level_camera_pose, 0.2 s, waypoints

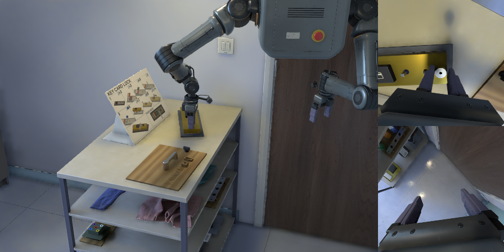R 634 933 2047, -6 99 10, 82 -1 57, 94. L 7 985 2071, 0 100 0, -17 0 -99, 33. Base. Camera 1040, 0 43 90, 100 1 0
R658733762494599510582499557094 L502746768500600500483500401033 B500500500

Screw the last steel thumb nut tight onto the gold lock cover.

L502746768500600500483500401023 B500499500
